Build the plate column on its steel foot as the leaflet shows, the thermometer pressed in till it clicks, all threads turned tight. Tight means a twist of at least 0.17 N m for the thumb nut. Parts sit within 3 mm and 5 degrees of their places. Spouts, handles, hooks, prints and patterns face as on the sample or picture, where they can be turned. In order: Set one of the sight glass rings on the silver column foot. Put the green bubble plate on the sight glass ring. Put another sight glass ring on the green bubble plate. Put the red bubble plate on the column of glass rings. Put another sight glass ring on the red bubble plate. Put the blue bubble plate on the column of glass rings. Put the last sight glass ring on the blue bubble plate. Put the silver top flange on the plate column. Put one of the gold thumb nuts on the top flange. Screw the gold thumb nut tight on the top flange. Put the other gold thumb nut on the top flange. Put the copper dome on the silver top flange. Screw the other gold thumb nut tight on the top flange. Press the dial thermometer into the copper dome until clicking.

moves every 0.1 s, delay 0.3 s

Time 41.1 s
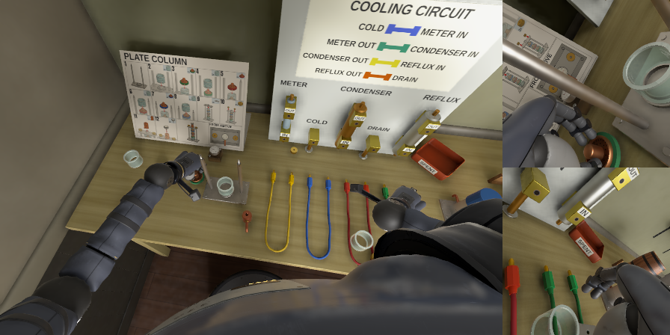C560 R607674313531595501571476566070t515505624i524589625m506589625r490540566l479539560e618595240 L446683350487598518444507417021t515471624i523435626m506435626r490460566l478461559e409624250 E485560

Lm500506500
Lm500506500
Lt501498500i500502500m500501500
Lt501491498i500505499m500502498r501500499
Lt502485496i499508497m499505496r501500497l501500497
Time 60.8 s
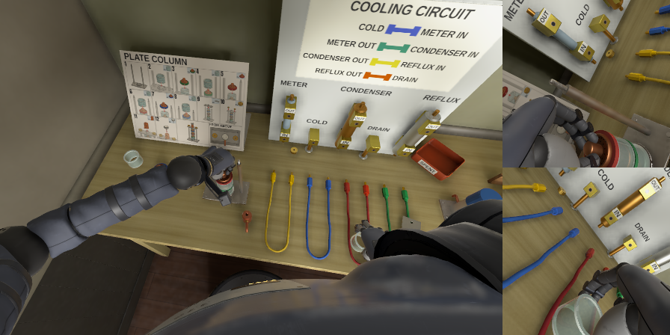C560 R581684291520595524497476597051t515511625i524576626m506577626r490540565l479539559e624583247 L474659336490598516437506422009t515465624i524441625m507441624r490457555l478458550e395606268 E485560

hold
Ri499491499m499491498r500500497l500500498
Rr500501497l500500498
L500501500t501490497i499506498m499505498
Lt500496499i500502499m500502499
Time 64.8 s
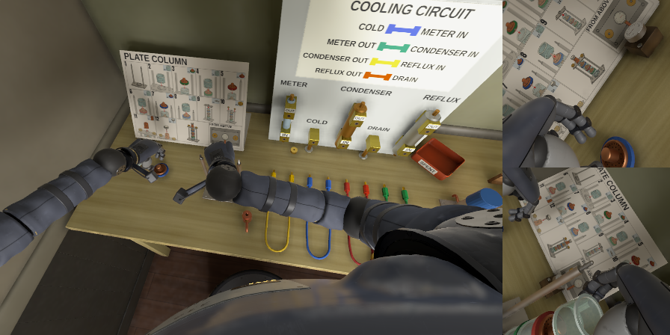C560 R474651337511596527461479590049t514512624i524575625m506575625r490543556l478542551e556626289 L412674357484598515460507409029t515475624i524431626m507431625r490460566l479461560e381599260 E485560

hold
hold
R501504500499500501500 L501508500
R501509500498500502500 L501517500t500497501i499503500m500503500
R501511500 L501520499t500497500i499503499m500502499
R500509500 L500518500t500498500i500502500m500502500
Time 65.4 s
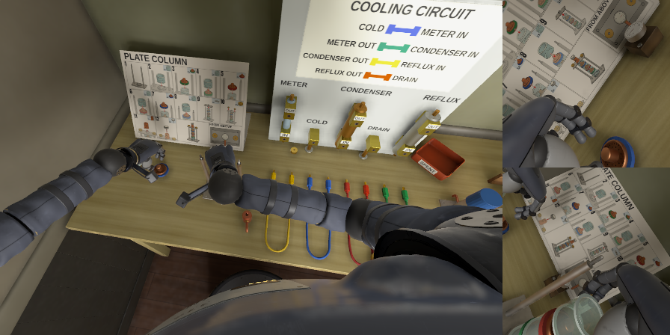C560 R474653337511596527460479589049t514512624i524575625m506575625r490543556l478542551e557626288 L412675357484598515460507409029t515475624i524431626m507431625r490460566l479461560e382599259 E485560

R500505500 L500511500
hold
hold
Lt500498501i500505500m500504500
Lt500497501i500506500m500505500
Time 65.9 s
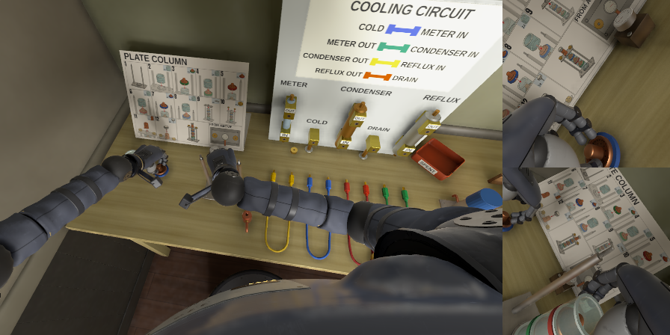C560 R474657337509596526460480590049t514512624i524575625m506575625r490543556l478542551e558627287 L412683357484598515460507409023t515472624i524434626m507433625r490460566l479461560e385602261 E485560

Lt500497501i500507500m500505500
Lt501495500m500505500
Lt501497499i499502499m500502499
Lt502491497i499505498m499504498r500500498l500499498
Lt501489496i499505498m499504498r500500497l501500497
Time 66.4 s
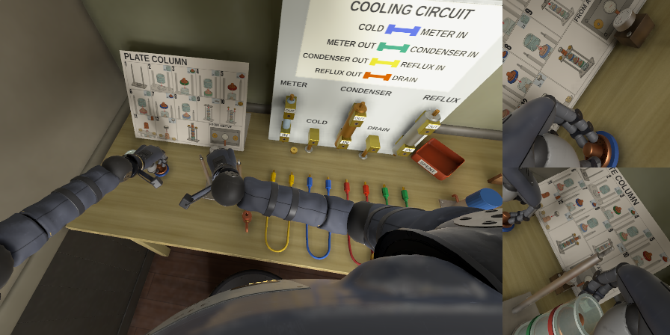C560 R474657337509596526460480589049t514512624i524575625m506575625r490543556l478542551e558627287 L412683357484598515460507409015t514469625i524440626m507438626r490460566l479461560e385602261 E485560

L500498500m500504498l501500497
L500496500t501490497i499506498m500506498r500500497l501500497
L500491501r500500497
L500487501l500500498
L500490500t500490497r500500497l500500498
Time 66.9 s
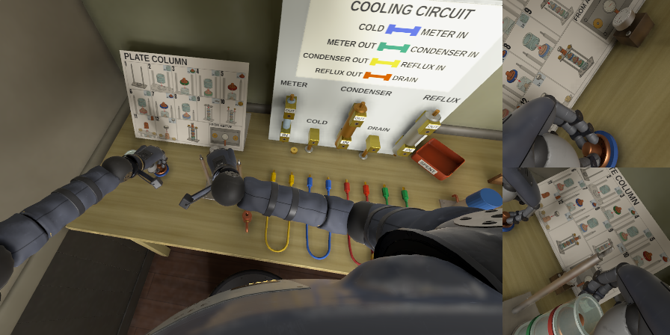C560 R474657337509596526460480589049t514512624i524575625m506575625r490543556l478542551e559627287 L412683357484598515460507409010t515465624i524442625m506439625r490460563l479461557e385602261 E485560

L500496500l500500498
Lt501487496i499506498m500506497r499499497l500499498
Lt501486496i498507498m500507497
Rt501515499i499493499m501493499 Lt501485495m500508497l500499499
Rt500505500i500498500m500498500 Lr500499499l500499499
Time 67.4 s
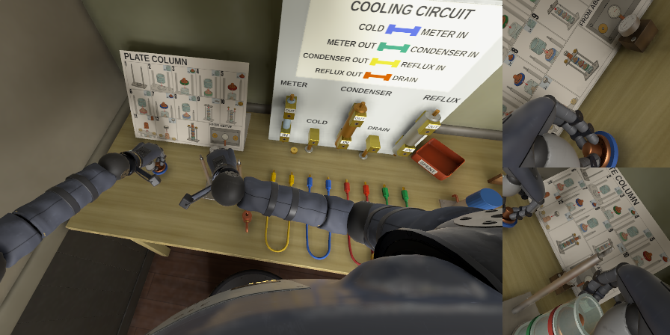C560 R474657337509596526460480589049t514512624i524575625m506575625r490543556l478542551e559627287 L412679357484598515460507409009t515465624i524442625m506440625r491460559l479461553e384601260 E485560

Rt500499500i500501500m500501500
Rt500498500i500502500m499502500
R500500500t500497500i500503500m500503500 Li499507497r500499499l500499499
R500498500t500496500i500504500m500504500
R500494500t501493500i500511500m500510500r500498504l501498502
R500484500t501497500i500509500m500509500r500499503l501498505
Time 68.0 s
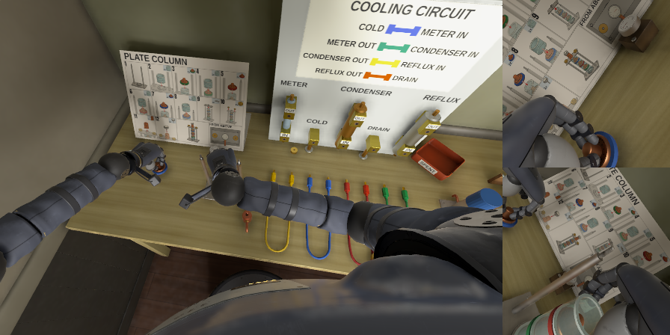C560 R474657337509596526460480590053t514510625i524577626m506577625r490543556l478542551e559627287 L412679357484598515460507409009t515465624i523442625m507440625r490459557l478459551e384601260 E485560

R500474500500501500500t501505500i500495500m500495500r500498509l501498508
R502470500500505500500t500512500i500489500m500488500l500499506e491497507
R506472499499509501500t500511500i500489500m500488500e489499505
R515479499498514501500t500510500e493501500
R525485499497517502500t500502499m500498499 L501497499
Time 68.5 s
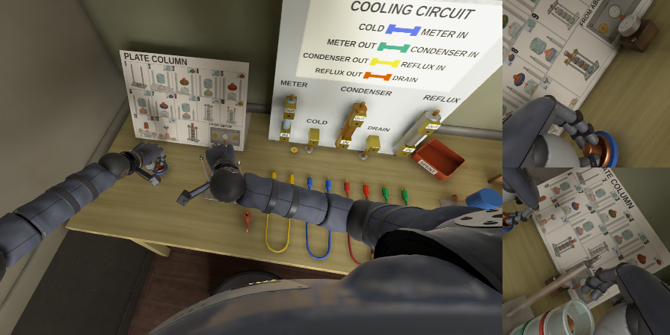C560 R474651337509596526461480590065t515506625i524585626m506585626r490541561l479539556e557626288 L412679357484598515460507409009t515465624i524443625m507440625r490458556l478458551e384601260 E485560

R536491498497518502500t500507499i499494499m500495499r500500498l501501498 L503485500e494492500
R546496497498519501500t500499500i500499500m501500500r500500501l501500500 L507472500
R551501495498518502500t500506500i500497500m500498500r499500500 L515461501
R553504494498517502500t500501500i500502500m500502500r500500501l500500501 L525457500
R554507493499516501500m500502500e535499482 L534457501
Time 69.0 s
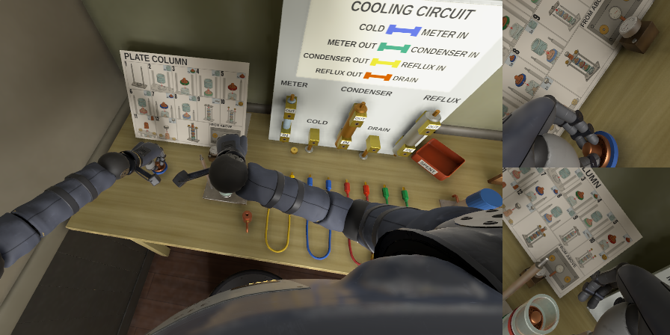C560 R482641336511597520482482597041t515518624i524574626m506573625r490540566l478539559e557627287 L413679356484598515460507409009t515465624i524443625m507440625r490458556l478458551e383600260 E485560

R554509492499516501500t500499500i500502500e537496481 L539461502
R554510492499515502500e537494477 L543465503t500486495m499508496r500499500
R553510491499515502500e537492474 L545468503
R552511489499515501500t500499500e536490474 L546471501
R551512487499515501500e535487473 L548473499
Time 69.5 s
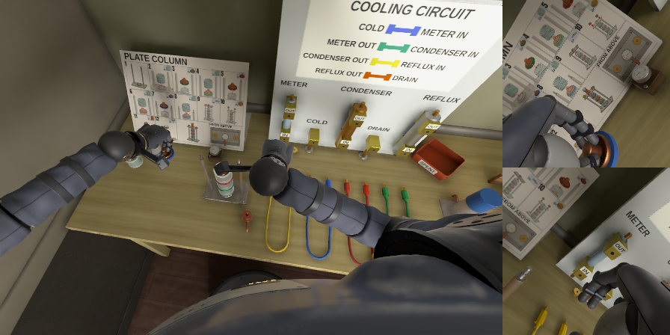C560 R513643332513598512518485597037t515521624i523573625m506573625r490540566l479539559e574627277 L427656357484598515460507409009t515465624i524443625m507440625r490458556l478458551e381596262 E485560

R551513486499515502500e535484471 L549476497
R551513485499515502500e533481470 L550480494
R550514483500515501500e531479470 L549486485500499500500
R550514482500516501500 L546493477
R549513480500517502500 L535503466501500500500
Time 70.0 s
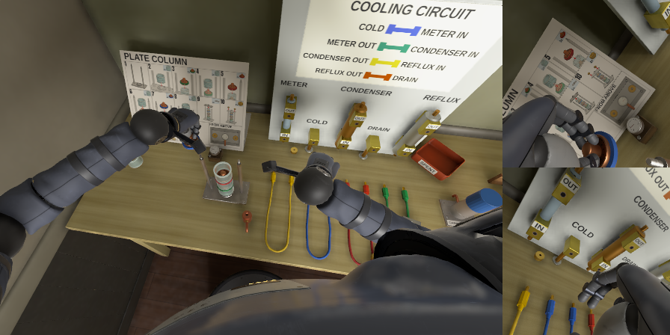C560 R542649326512599507545489588038t515520624i524573625m506573625r490540566l479539559e594620261 L453640357484598515460507409009t514465624i524443625m506440625r490457556l478458551e391597273 E485560

R548512479500517502500 L523511460e504515490
R547511477500518501500 L510514464e498512486
R547511476500518501500 L502513473e495509486
R546511477500518501500 L499508485
R546510477501519501500
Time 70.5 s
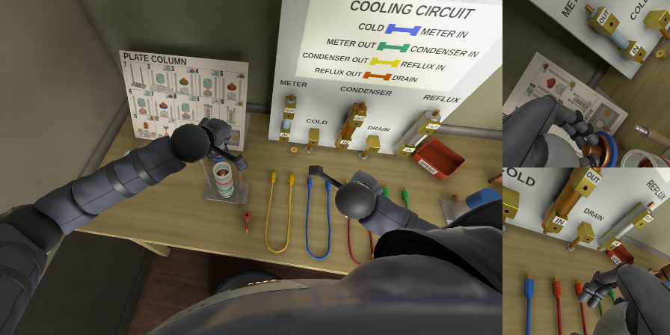C560 R568657315509600503570491571038t515520624i524573625m506573625r490540566l479539559e609607244 L473639343484597516461508408009t514465624i524443625m506440625r490457556l478458551e400603276 E485560

R545508478501519501500e503483471
R545508478500519501500e502484475
R545509480500519501500e498489478
R545511483501518501500e495494481
R543514487501518500500e493501488
